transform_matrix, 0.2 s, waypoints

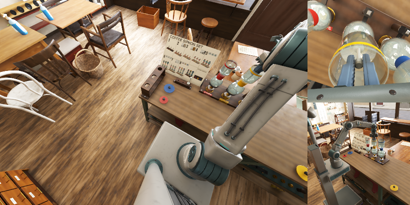R 652 -105 1065, 2 -1 -100, 50 -87 2, 13. Base. Camera -22 183 1520, 39 23 -89, 52 -86 0
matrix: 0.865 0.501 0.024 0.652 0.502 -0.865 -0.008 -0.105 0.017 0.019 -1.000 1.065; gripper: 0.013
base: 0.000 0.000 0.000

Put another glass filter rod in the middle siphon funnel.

matrix: 0.867 0.497 0.026 0.652 0.497 -0.868 -0.008 -0.105 0.018 0.020 -1.000 1.063; gripper: 0.023
